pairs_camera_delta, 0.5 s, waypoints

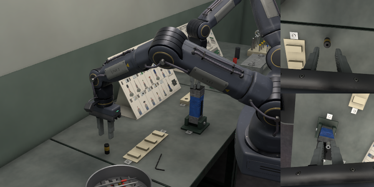R 219 -34 1343, 2 92 40, -97 -8 23, 14. L -125 147 1239, 2 91 41, -83 -21 51, 34. Base. Camera 721, -2 -91 -41

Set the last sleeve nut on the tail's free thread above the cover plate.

R: position x=+2 y=+0 z=+0 rotation rx=-0.4 ry=-18.3 rz=-8.1 grip=-14 | L: position x=+0 y=+1 z=-1 grip=+1 | base forward=+0 left=+0 turn_left=+0.0
